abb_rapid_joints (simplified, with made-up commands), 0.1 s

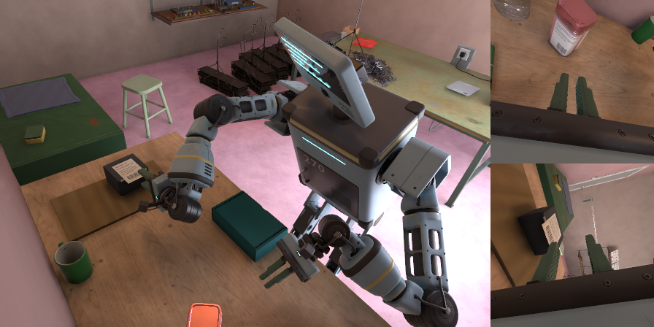R joints 131 6 -141 70 68 -115 42, 614 -318 1062, 10 -99 -10, 2 -10 99, 40. L joints 69 42 -43 132 30 -83 61, 531 165 1022, 79 -23 -57, -14 -97 21, 13. Torso joints 431. Base. Camera 902 459 1772, -52 -57 -63, -77 64 5
T_ROB_R: MoveAbsJ [131.5,6.5,-141.1,69.6,67.6,-114.9,42.1], v10, fine, tool0;
T_ROB_R: g_MoveTo 40.2;
T_ROB_L: MoveAbsJ [68.8,42.5,-42.7,132.4,30.0,-82.7,60.8], v10, fine, tool0;
T_ROB_L: g_MoveTo 13.2;
Set_torso [430.5];
Set_base [0.0,0.0,0.0];

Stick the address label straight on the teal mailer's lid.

T_ROB_R: MoveAbsJ [129.8,8.4,-141.6,70.7,66.7,-114.3,44.2], v150, fine, tool0;
T_ROB_L: MoveAbsJ [68.9,42.4,-42.7,132.4,30.0,-82.8,60.8], v10, fine, tool0;
Set_base [-0.1,0.0,0.0];
